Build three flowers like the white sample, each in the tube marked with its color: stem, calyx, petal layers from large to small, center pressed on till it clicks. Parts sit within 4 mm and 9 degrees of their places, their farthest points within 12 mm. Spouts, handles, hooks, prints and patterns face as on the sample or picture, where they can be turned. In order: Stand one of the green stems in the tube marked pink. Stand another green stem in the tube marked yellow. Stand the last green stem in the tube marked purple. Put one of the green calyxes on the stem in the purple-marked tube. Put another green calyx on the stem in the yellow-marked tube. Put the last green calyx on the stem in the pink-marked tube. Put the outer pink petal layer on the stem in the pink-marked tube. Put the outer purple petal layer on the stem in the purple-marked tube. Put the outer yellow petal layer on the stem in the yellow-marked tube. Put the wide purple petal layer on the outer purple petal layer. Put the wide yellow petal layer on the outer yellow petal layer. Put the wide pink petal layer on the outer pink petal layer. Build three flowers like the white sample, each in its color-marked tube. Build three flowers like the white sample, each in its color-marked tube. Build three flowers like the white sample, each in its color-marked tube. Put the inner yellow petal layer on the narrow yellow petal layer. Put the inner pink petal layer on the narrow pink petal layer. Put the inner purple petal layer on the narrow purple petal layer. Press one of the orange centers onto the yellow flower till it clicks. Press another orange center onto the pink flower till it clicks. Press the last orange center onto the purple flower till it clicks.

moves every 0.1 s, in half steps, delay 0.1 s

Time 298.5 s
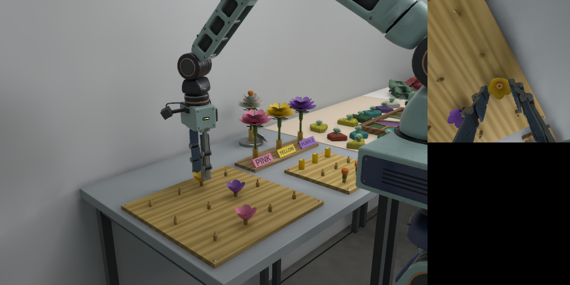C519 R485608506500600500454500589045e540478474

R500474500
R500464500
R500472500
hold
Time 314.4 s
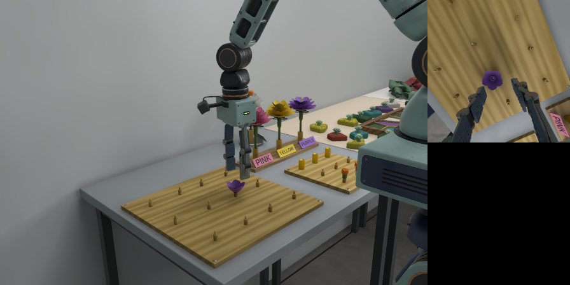C519 R508603490500600500454500589057e552461465

R499504494
hold
hold
R498506498
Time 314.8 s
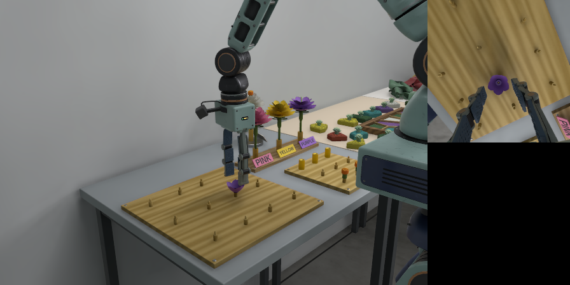C519 R508604489500600500454500589057e552461465

R497512496
R497518496
R498520498
R500514500
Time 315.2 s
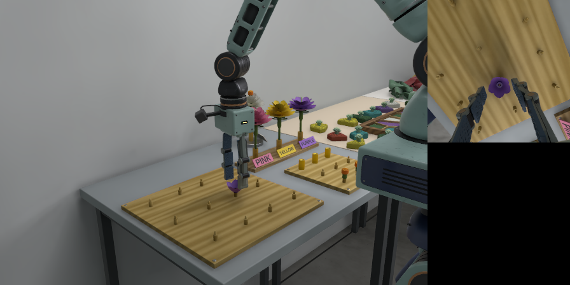C519 R507607488500600500454500589057e550463466

hold
hold
hold
R500500500500500500486
hold
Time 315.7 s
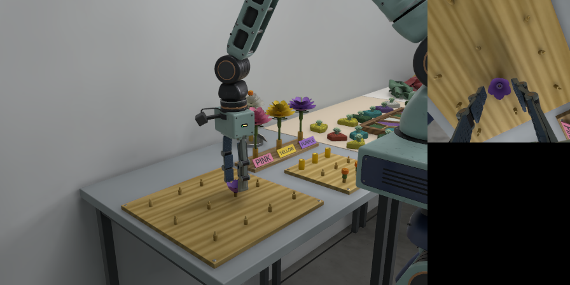C519 R507608488500600500454500589057e549464466

hold
hold
R500500500500500500496
hold
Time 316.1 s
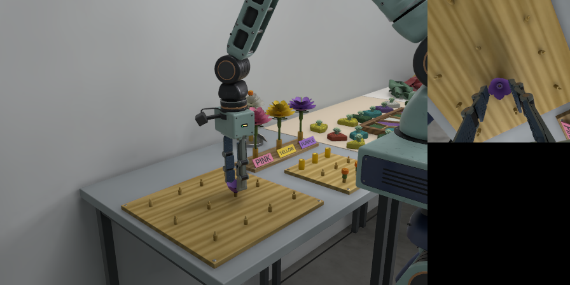C519 R507608488500600500454500589045e549464466

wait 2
R500498500
R500494500
R500488500
R500474500
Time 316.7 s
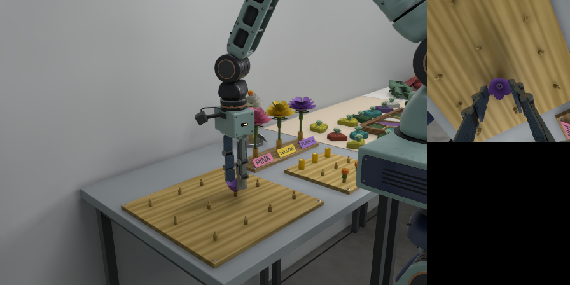C519 R507607488500600500454500589045e550463466

R501460504
R511440519500498500500
R523426537500496500500
R536424556498492500500
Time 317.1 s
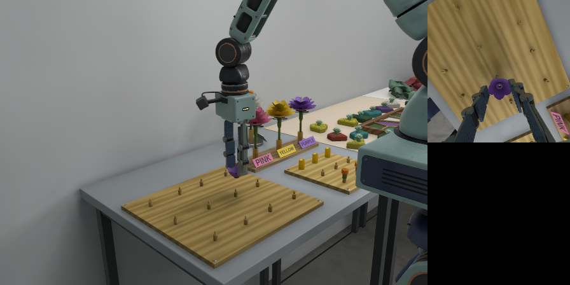C519 R510594492500600500452499588045e559456464

R542430569498486498500
R545438577500484498500
R549444578500484500500
R549450580500484500500
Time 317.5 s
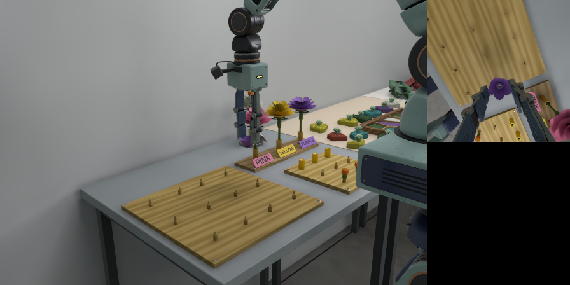C519 R518581506500600500444500583045e568452466

R552456582500486500500
R552460588502484498500
R555464589502484498500
R555468589500484500500
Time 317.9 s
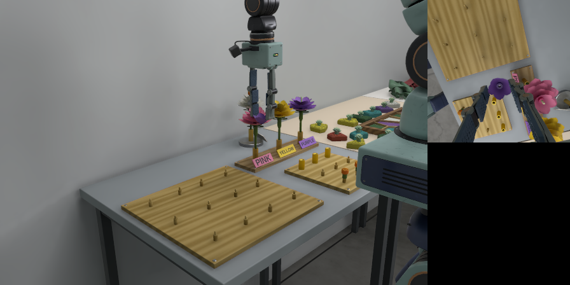C519 R530571525500600500434500575045e576450470

R554474587500484500500
R555478589502484500500e511514533
R557484593502484500500
R555488591500484500500
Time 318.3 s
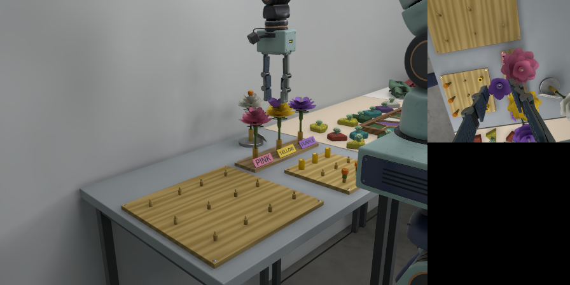C519 R542566545500600500425500566045e580453477

R557492591500486500500
R557496593502484500500
R557500593502484500500
R555506589502486500500
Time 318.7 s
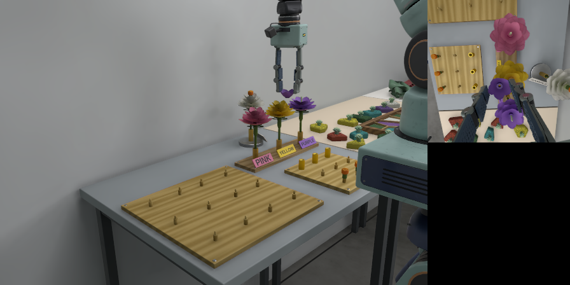C519 R555564566500600499418500557045e584459489

R552508586502488500500
R539508565
R526506543502498500500
R511502521
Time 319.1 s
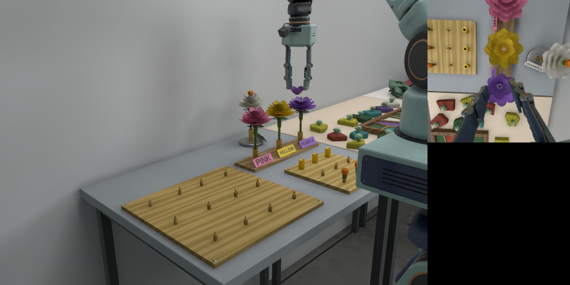C519 R565566583500600499414500551045e588470502

hold
R500500500
hold
R500500502
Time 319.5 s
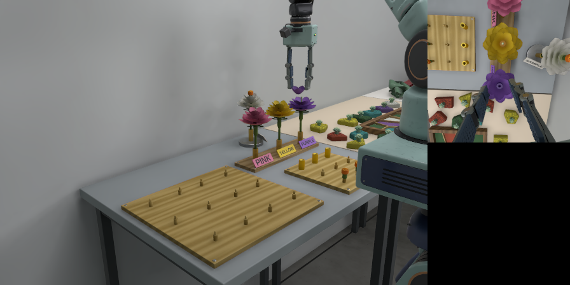C519 R566566584500600500414500551045e588470502

R507502509
R514504516
R517508520
R517510518
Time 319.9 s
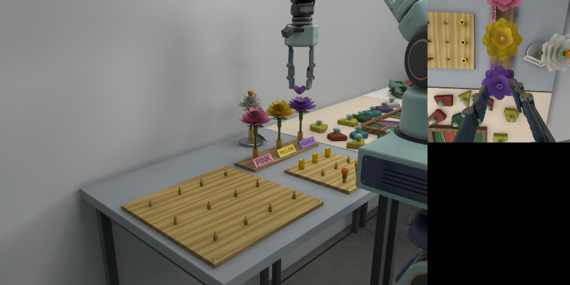C519 R568567587500600500414500551045e589473505

R509512509
R502516502
R498518500
R500520500
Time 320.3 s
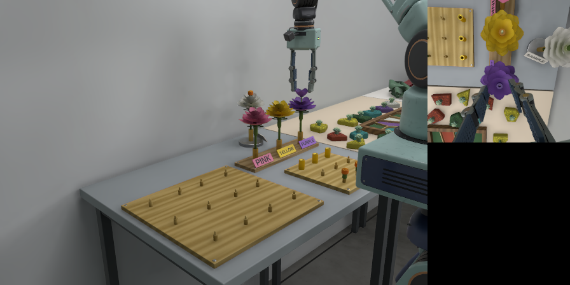C519 R570569588500600500414500551045e589474506

R500522500
R500524500
R500516500
hold
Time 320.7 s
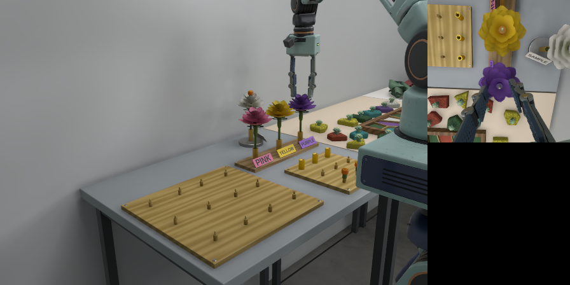C519 R570574588500600500414500551045e589475507

R500500500
hold
R500500500500500500510
R500500500
hold
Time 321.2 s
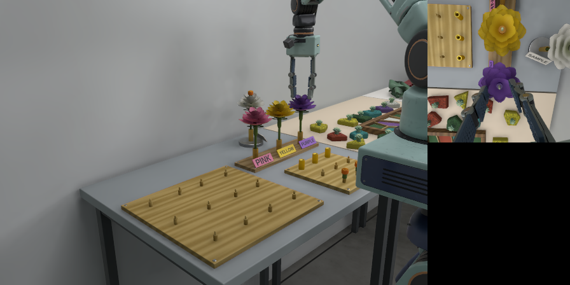C519 R570574588500600500414500551046e589476507

hold
hold
R500494500
R500486500
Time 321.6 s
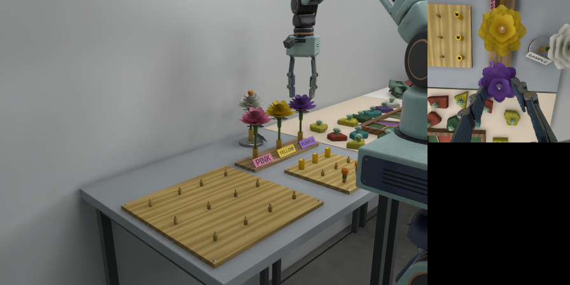C519 R570574588500600500414500551055e589475507

R500470500
R503460495
R520468469500502500500
R537484443500504500500
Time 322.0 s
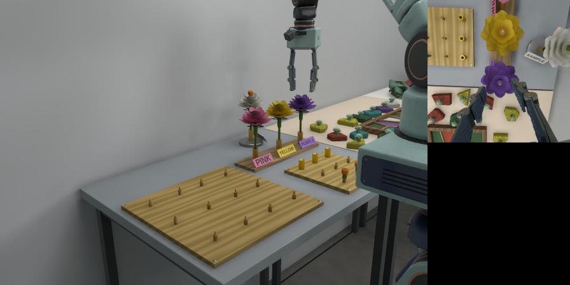C519 R571567585500600500414500551055e591471503

R548506425500508500500
R553526418498512500500e515450447
R551538418498514500500
R550542421498512500500
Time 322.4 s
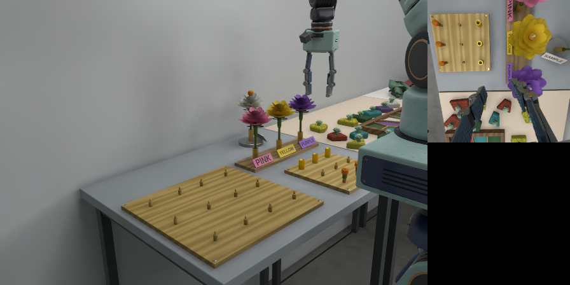C519 R581570571500600501418499557055e594461494

R552546420498512498500
R550550421500514498500
R546552423500514500500
R548554423498514500500
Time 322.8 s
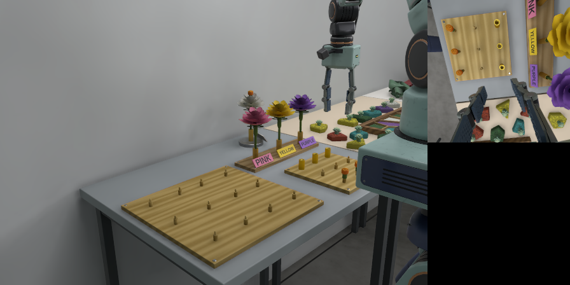C519 R593583551500600501425499566055e598454485

R549554427498512500500
R545558427498512500500
R541558434500512498500
R540558438500512498500
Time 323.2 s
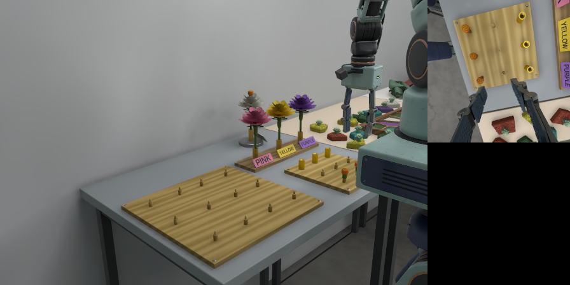C519 R603595536500600500431500573055e602454485

R530546452
R518530469
R508516485
hold
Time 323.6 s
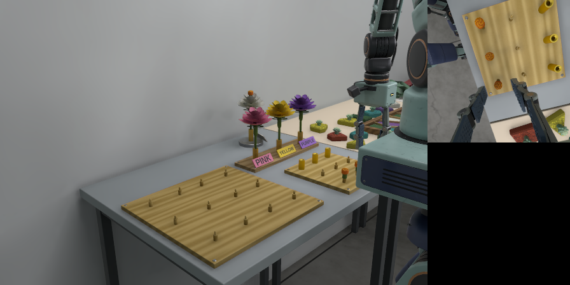C519 R608603528500600500434500575055e605455487

hold
hold
R500500500500500500476
hold
hold
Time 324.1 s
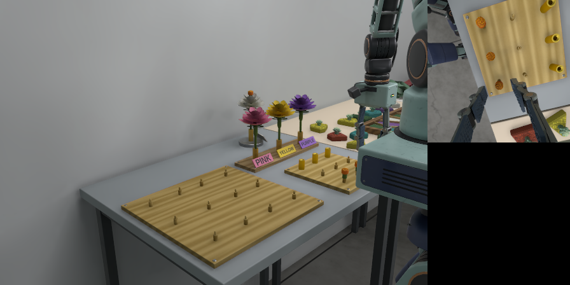C519 R608603528500600500433500575050e605455487

hold
hold
hold
R500504502
R503510504
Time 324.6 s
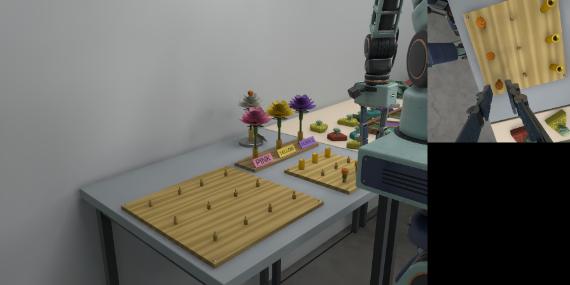C519 R608603528500600500433500575031e605456488

R503518504
R502524502
R500520500
hold
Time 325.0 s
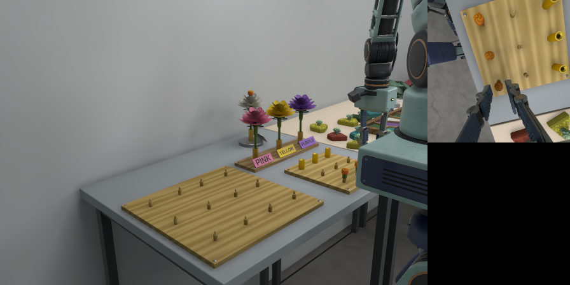C519 R608607529500600500434500575031e605458490

hold
hold
R500500500500500500478
hold
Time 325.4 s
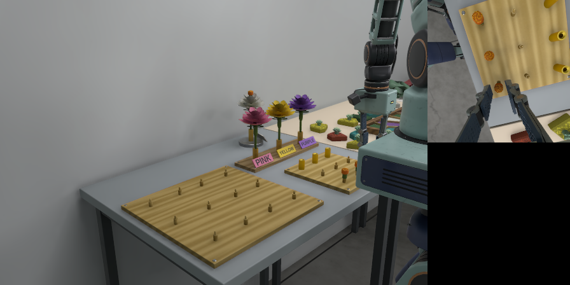C519 R608608529500600500433500575031e605458491

hold
hold
hold
hold
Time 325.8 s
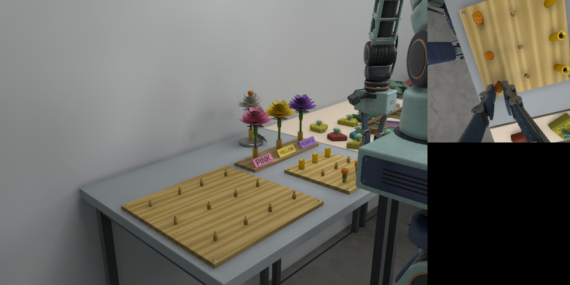C519 R608608529500600500433500575017e605458491

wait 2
R500498500
R500492500
R500482500
R500468500
R489452508
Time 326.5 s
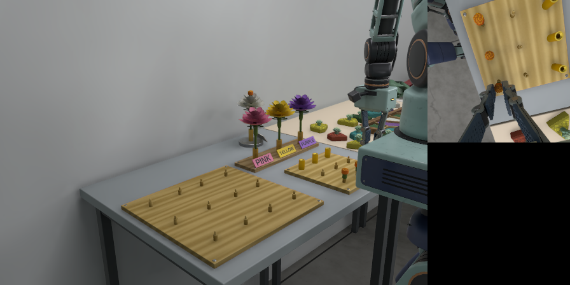C519 R608605529500600500433500575017e605457490

R468440520
R450436533
R435440541
R428444546e466494486
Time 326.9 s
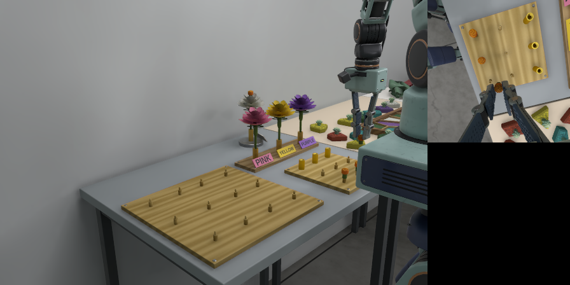C519 R600592534500600500434500575017e602452482

R424448549e465498493
R426452546
R424454549
R422456551
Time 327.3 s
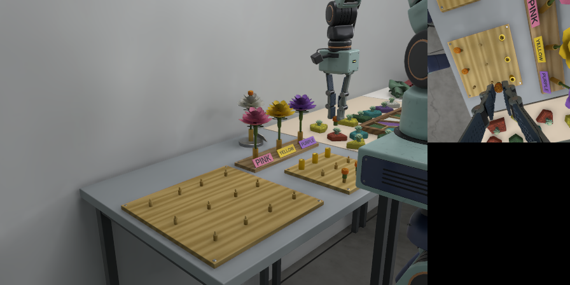C519 R581579545500600500433500575017e593451480

R420458551
R422462549
R422464549
R420466551
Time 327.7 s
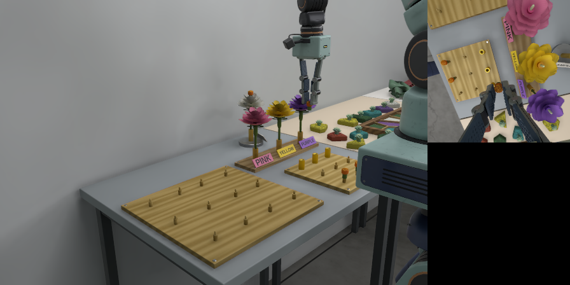C519 R566571555500600500433500575017e588454483

R420472549
R431482544
R452494531
R472500518
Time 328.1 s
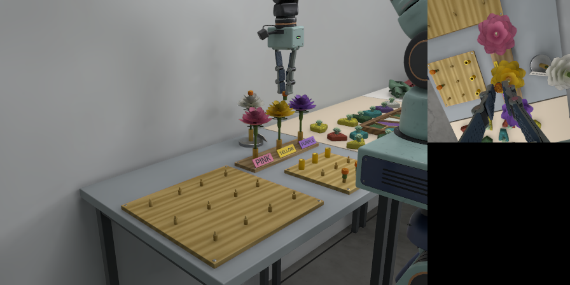C519 R549565565500600499433501575017e580462491

hold
hold
R500500500
hold
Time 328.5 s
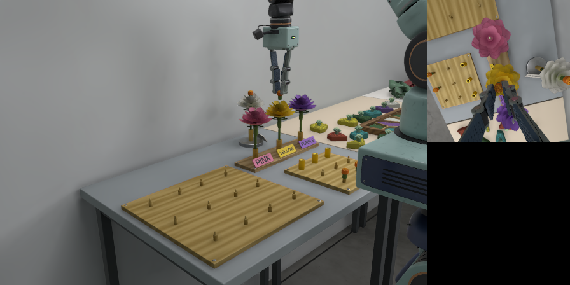C519 R548565566500600500433500575017e580462491

R501502504
R501502510
R502506514
R502510512
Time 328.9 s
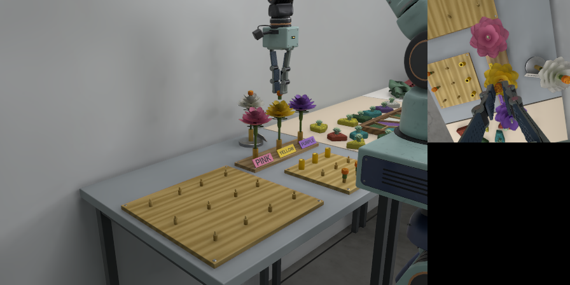C519 R548566568500600500433500575017e579464493

R501512510
R501514506
R500516500
R502518498
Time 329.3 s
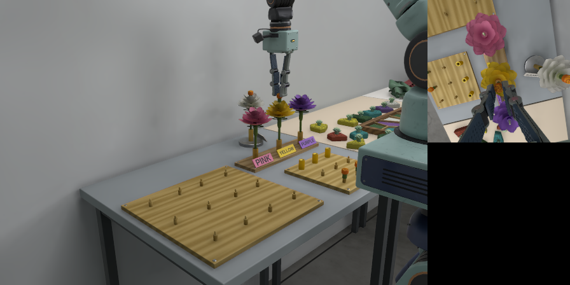C519 R548569569500600500433500575017e579465494

R500516500
R500514500
R500508500
hold
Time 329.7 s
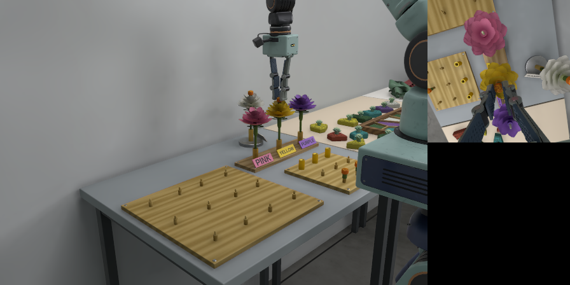C519 R548571569500600500433500575017e579466495

hold
R500512500
R500516500
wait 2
R502522498
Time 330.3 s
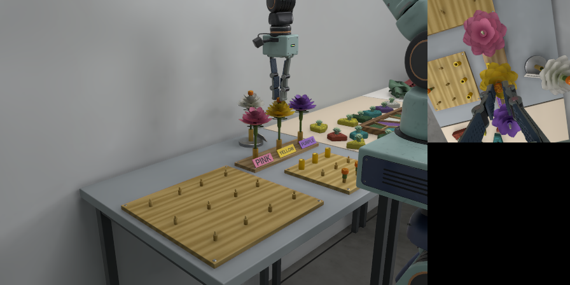C519 R548571569499600501433499575017e579466495

R502526498
R502526498
hold
hold
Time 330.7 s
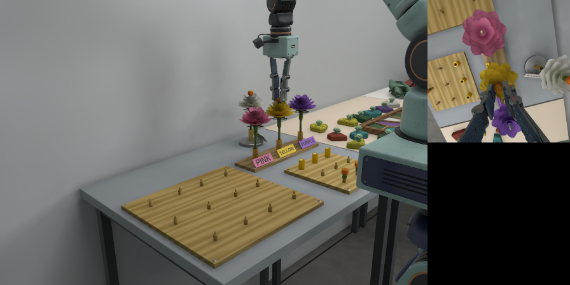C519 R548572569499600501433499575018e579466495

R502514498
R502506498
R500500498
R500492498
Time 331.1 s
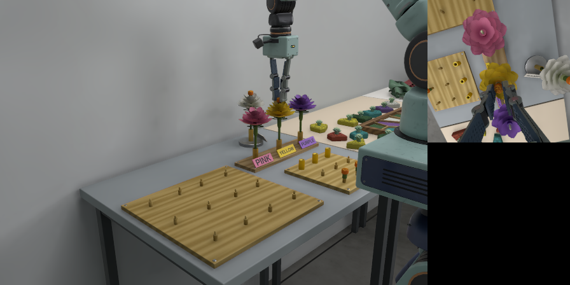C519 R548572569499600500433499575017e579466495

hold
hold
hold
R502504498
R502508498
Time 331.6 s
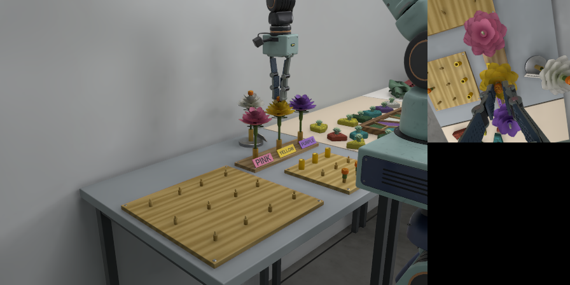C519 R548571569500600500433500575017e579466495

R500508500
R500504500
hold
hold
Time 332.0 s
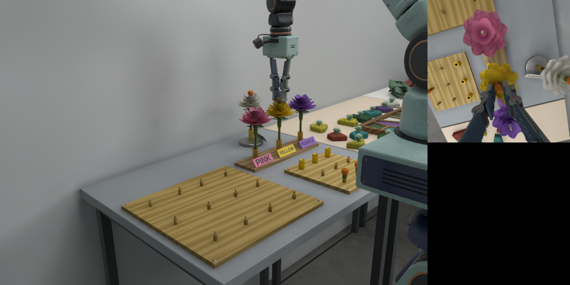C519 R548572569499600500433500575017e579466495

R500502500500500498510
R500502500500500498505
hold
hold
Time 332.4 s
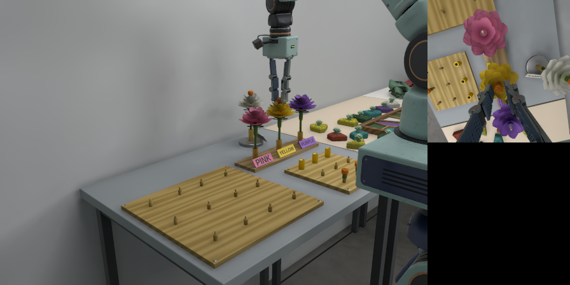C519 R548572569500600500433500575023e579466495

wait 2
R500496500
R500492500
R500480500
R500468500
